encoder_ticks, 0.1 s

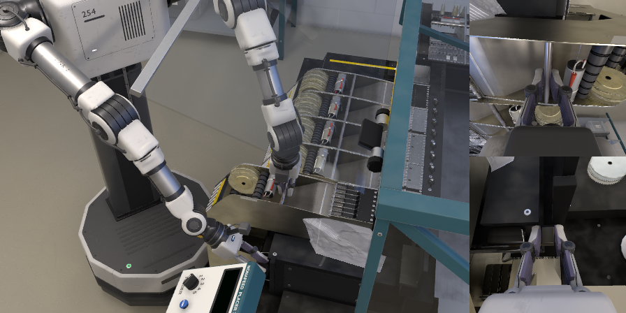R joints 75 -20 39 121 -20 -143, 723 97 787, 55 56 -61, 71 -70 0, 21. L joints 110 -5 73 -5 -42 -37, 631 229 918, -8 9 -99, -71 -71 0, 12. Torso joints 758. Camera 1434 -321 2017, -63 32 -71, 48 88 -4
2907,1816,2489,3430,1825,418,21,3301,1996,2881,1994,1574,1625,12,758

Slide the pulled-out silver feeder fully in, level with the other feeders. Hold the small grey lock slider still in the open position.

2901,1817,2478,3422,1831,424,9,3299,1996,2877,1994,1572,1625,0,757
